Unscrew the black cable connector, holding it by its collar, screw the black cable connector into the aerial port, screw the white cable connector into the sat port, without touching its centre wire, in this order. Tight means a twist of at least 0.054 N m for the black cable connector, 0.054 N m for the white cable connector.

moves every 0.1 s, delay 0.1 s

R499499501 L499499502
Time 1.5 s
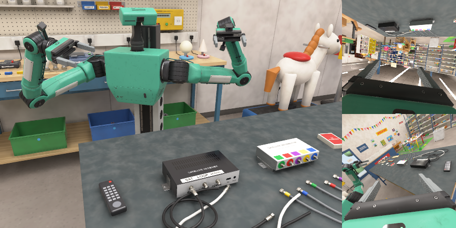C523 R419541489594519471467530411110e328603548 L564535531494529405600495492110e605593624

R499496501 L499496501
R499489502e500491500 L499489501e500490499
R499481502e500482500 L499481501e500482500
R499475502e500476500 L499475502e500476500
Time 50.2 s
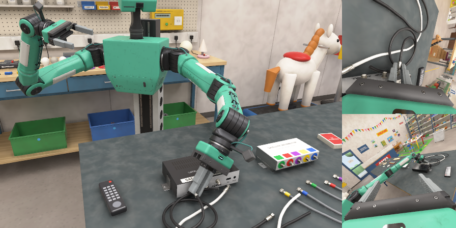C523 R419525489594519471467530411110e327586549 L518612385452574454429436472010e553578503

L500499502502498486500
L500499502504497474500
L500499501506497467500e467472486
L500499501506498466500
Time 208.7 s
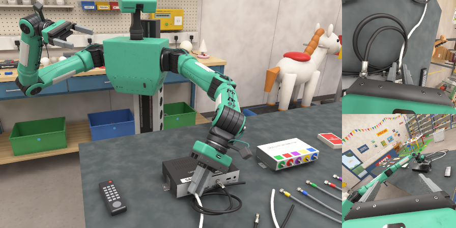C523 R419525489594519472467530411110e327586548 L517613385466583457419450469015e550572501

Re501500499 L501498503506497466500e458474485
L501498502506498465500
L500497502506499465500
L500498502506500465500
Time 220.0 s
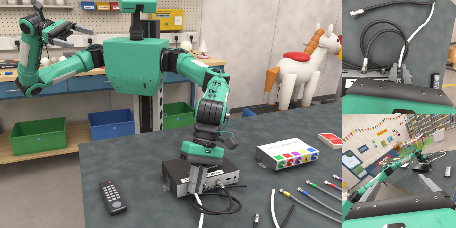C523 R420525489594519471467530411110e327586548 L518612385471586457417455467010e550572501

L498500502496502519500
L500500502499500505500
L498499502503499488500
L499499503506498474500
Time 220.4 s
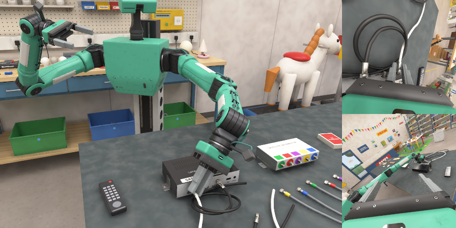C523 R420525489594519471467530411110e327586548 L518612385452575454428437472015e553576503

R498499502 L499498503506497467500
L501497502506497466500
Re502501499 L501497502506498466500e449477485
L501497502506499465500
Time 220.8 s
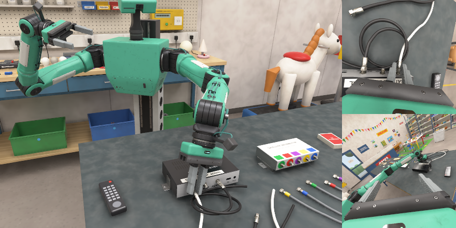C523 R419525489594519471467530411110e327586548 L518612385493592462409479464015e538565497

L501497502506500465500
R500499502 L500497503505500467492
L499496503503500479500
hold
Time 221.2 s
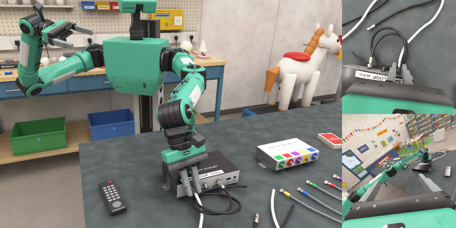C523 R419525489594519472467530411110e328586548 L518612385536589471410525464011e515563493

L500498504
L500498504499500502500
R500499501 L500499503498500513500
L499500503495499526500
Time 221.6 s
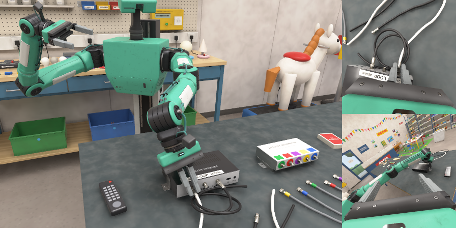C523 R419525489594519471467530411110e328586548 L518612385536589471410525464010e520562493

R501499501 L499500503494500533500
L499500503494501534500
L499500503495501533500e541515511
L498500502495501533500
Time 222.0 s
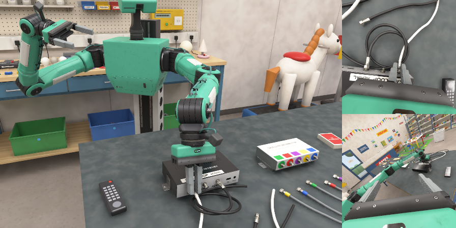C523 R420525489594519471467530411110e328586548 L518612385493592462409478464010e543567498

L498500502494502533500
R499499502 L498500502494503531505
L499499502496502519500
L500499502498501507500
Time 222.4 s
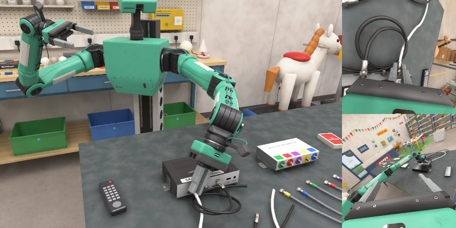C523 R420525489594519471467530411110e328586548 L518612385453576455427438471015e553576503

L499499502500500501500
L499500502501499498500
L499500502503499487500
L499500503505498474500
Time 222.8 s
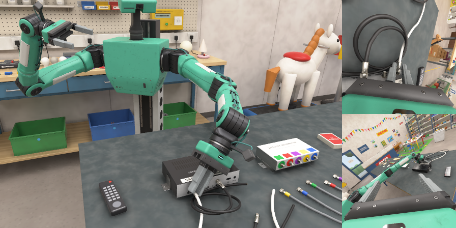C523 R419525489594519471467530411110e328586548 L518612385452575454428437471015e553576503

L499498503506497467500
L500497502506497466500
L500497502506498466500
L501497502506499465500
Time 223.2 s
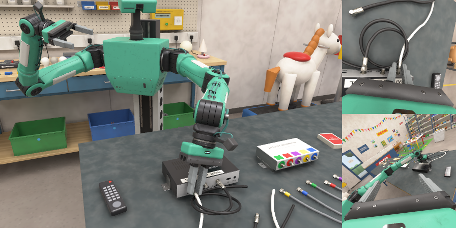C523 R419525489594519471467530411110e328586548 L518612385493592462409479464015e538566497

L501497502506500465500
L500496503506500467492
L499496503503500479500
L499497504501500492500
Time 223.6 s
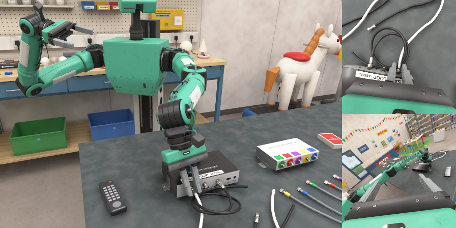C523 R419525489594519471467530411110e328586548 L518612385536589471410525464011e515563493

R501499502 L500497504500500499500
L500498504500500502500
Re501501500 L499499504497500513500e526497501
L499500503495499526500
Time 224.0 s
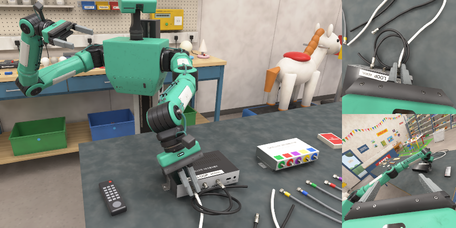C523 R419525489594519471467530411110e328586548 L518612385536589471410525464010e519563493

L500500504494500533500
L499500503494501534500
L498500503495501534500
L498500503495502534500
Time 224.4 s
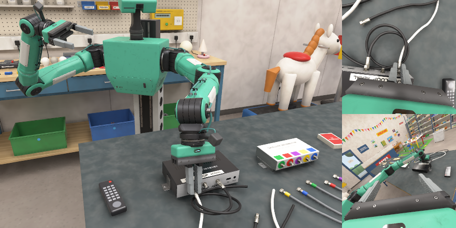C523 R420525489594519471467530411110e327586548 L518612385499593463408485464010e539565497

L498500502494503533500
L498500502494503531510
R498499502 L499499502496501519505
L499499502499500507500
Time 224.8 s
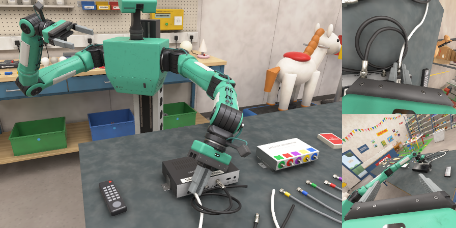C523 R420525489594519471467530411110e327586548 L518612385453575454428437472019e553577503

hold
L499500502501500498500
L499500502503499486500e487484494
L499500503505498474500
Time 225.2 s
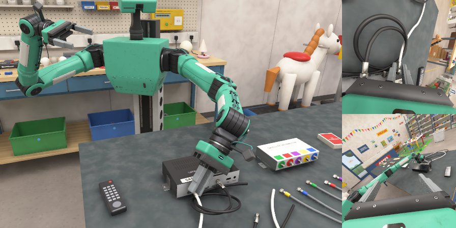C523 R419525489594519471467530411110e328586548 L518612385453576455427438471015e552574502

L499497503506497467500
L500497502506497466500
L500497502506498466500
L501497502506499466500
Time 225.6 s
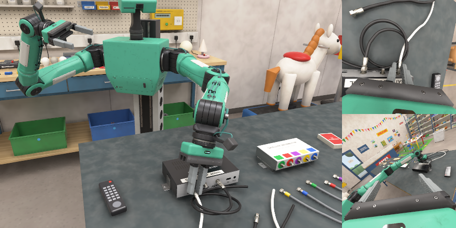C523 R419525489594519471467530411110e327586548 L517613385488591461410473465015e543567498

L500497502506500466500
L499497503506500468492
L499496504503500479500
L499497503501500491500
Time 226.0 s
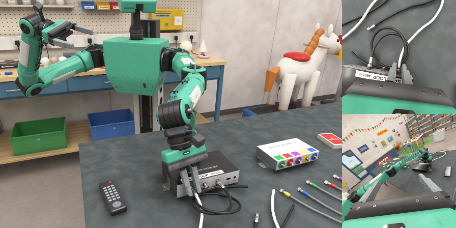C523 R419525489594519471467530411110e328586548 L518612385531590471409520464011e519563493

hold
R501498502 L500498504
hold
L499498504
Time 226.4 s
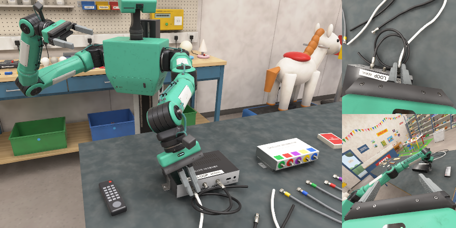C523 R419525489594519471467530411110e328586548 L518612385538588472411527464010e514563493

hold
R499499502
L499498503
hold
hold
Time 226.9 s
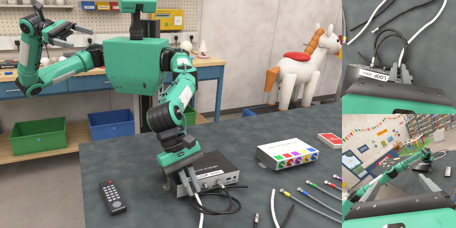C523 R419525489594519471467530411110e328586548 L518612385538588472411527464010e513563493

L499499503497500513500
L499500503494500526500
L500500503493500534500e563505508
R501499502 L500500503494501534500
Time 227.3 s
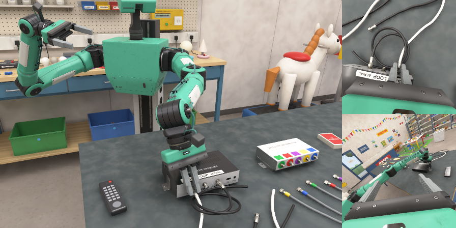C523 R419525489594519471467530411110e327586548 L518612385517593467407503463010e533563495

L499500503494501534500
R499500501 L498500502494502533500
L498500502494503533500
L498500502494503531505
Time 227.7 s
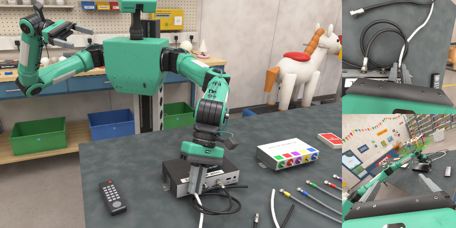C523 R420525489594519471467530411110e328586548 L518612385477588458414461466010e547569500

L499499502496502520500
L500500502500500505500
L499500502503499488500
L499500502505498474500e476476488
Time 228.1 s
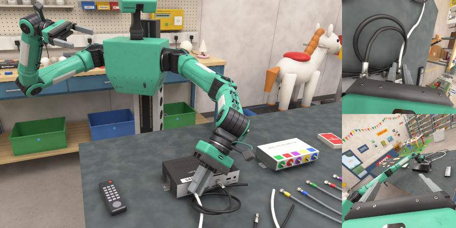C523 R419525489594519471467530411110e327586548 L518612385453576455427438471015e552575502

L499498503506497467500
L501497503506497466500
L501498502506498466500
L501498502506499466500
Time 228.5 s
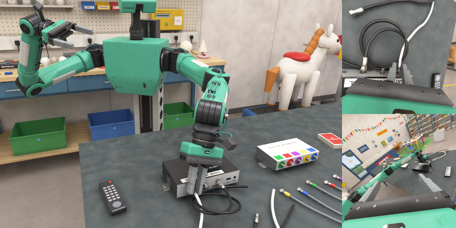C523 R419525489594519471467530411110e328586548 L518613385493592462409479464015e538565497

L500497502506500465500
L500497503506500467492
L499496503504500479500
hold
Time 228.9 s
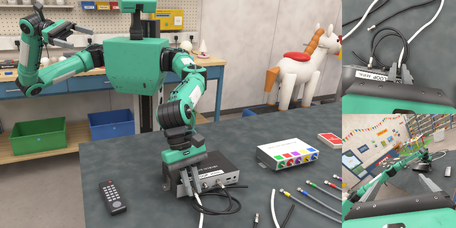C523 R419525489594519471467530411110e328586548 L518612385536589471410525464011e514563493

hold
L500499504499500502500
R500499501 L500500504497500513500
L499500503495500526500
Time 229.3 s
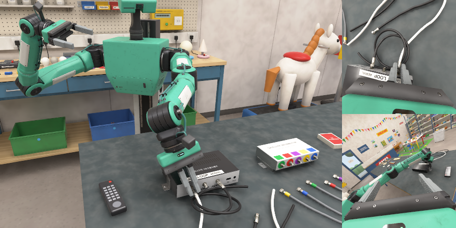C523 R419525489594519471467530411110e327586548 L518612385538588472411527464010e514563493

L500501503494500534500e556505507
L499500503495500533500
L499500503496500527500
L498500503497501521500
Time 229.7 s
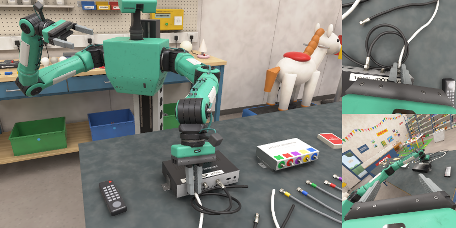C523 R419525489594519471467530411110e327586548 L518612385495593463409481464010e541566498

L498500503497501518500
R499499502 L498500502497501517500
L498500502497502517500
L498500502497502517500
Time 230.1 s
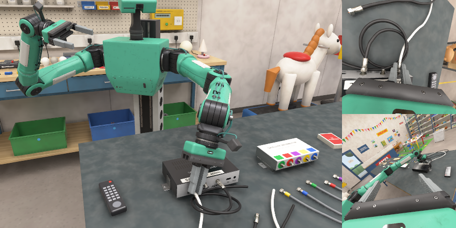C523 R420525489594519472467530411110e328586548 L518612385474587458415459466010e548570500

L498500502497502517500
L499500502497501515500
L499499502498501510500
hold
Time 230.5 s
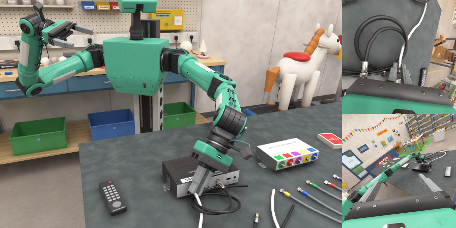C523 R419525489594519471467530411110e327586548 L518612385452575454428437471011e553576503

hold
L499499502500500500510
L499499502500500500505
L500500503
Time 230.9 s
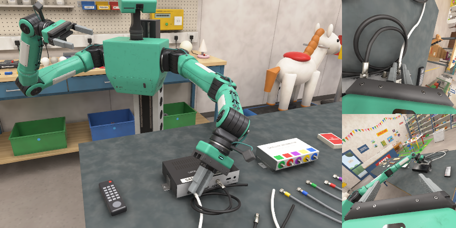C523 R419525489594519471467530411110e328586548 L517612385451574454429436472021e553576503

L502497504
L504493506
L507485509499499497500
L509479510499498493500e513485506
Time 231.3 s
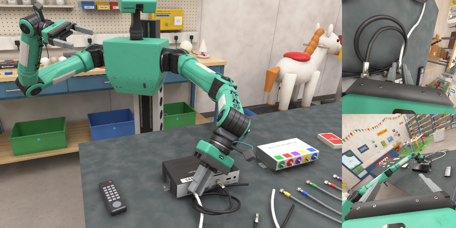C523 R419525489594519471467530411110e328586548 L518612385451574455429436472016e554576503

L508472509499496487500e508478502
L507469507498495482540
L505468507498495479540
L505467509498495478536
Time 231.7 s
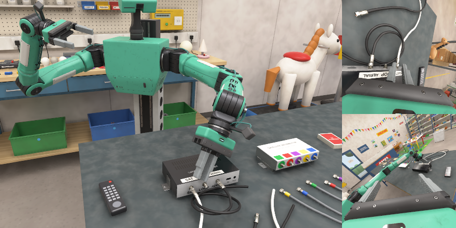C523 R419525489594519471467530411110e327586548 L522600389470582451419451469035e560566506

L502463516498496477500
L500461524498497477500
L497460530498498477500e503472505
L496462532498498478500e502474505
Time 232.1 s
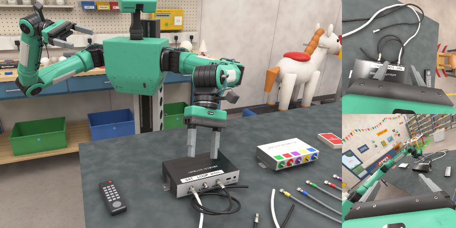C523 R419525489594519472467530411110e328586548 L523585396500585448409479465060e562555507

L497468526498498482500
L498478518499499488500
L498490510500500494500
L499496504
